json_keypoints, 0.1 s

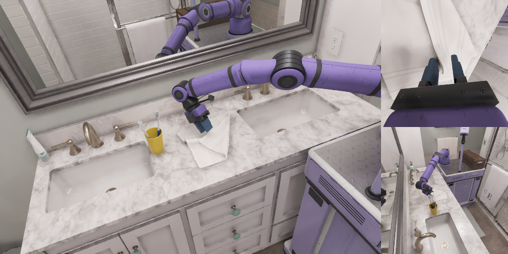R 626 587 965, -46 -27 -84, -73 -42 54, 30. Camera -181 852 1669, 76 -19 -63, -33 -94 -12
{"arm": {"points": [681.7, 619.9, 1066.0, 644.4, 597.4, 951.5, 607.9, 576.4, 978.4]}}

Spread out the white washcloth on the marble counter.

{"arm": {"points": [676.2, 617.7, 1052.6, 639.0, 595.3, 938.0, 602.6, 574.2, 964.8]}}
